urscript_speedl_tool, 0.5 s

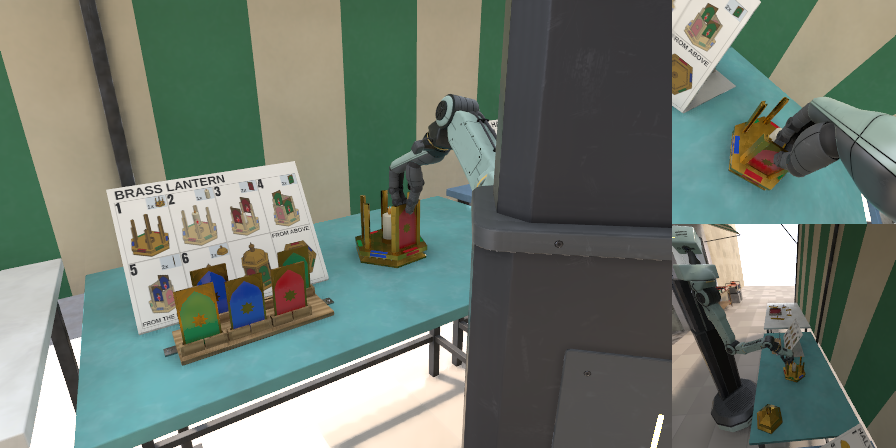R 156 313 1005, -3 100 4, -55 -5 84, 1, tips 20 46 148, 31 66 149, 8 66 149, -13 51 67. Base. Camera 1240, -2 33 94, 100 6 0

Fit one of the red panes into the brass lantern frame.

speedl(in_tool([0.000, 0.000, 0.000, 0.00, 0.00, 0.00]), a=5)
rq_move(228)
set_thumb([0.000, -0.014, 0.000])
set_index([0.000, 0.013, 0.000])
set_middle([0.000, 0.013, 0.000])
set_ring([0.000, -0.001, 0.008])
set_base([0.000, 0.000, 0.000])
